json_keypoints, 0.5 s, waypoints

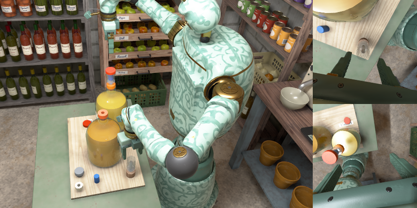R 402 -253 414, 0 0 -100, 0 -100 0, 110. L 379 176 153, -1 1 -100, -98 -18 1, 60. Base. Camera 557 887 1068, -26 -71 -66, -96 27 8
{"right": {"points": [402.5, -252.6, 534.4, 402.1, -187.7, 414.4, 402.0, -317.7, 414.4]}, "left": {"points": [380.1, 175.0, 273.1, 339.8, 168.8, 153.4, 418.3, 182.9, 152.8]}, "base": [0.0, 0.0, 0.000]}

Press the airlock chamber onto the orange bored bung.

{"right": {"points": [402.5, -252.5, 534.4, 402.0, -187.5, 414.3, 402.0, -317.5, 414.4]}, "left": {"points": [382.6, 177.7, 220.8, 342.4, 171.3, 101.1, 420.8, 185.5, 100.5]}}
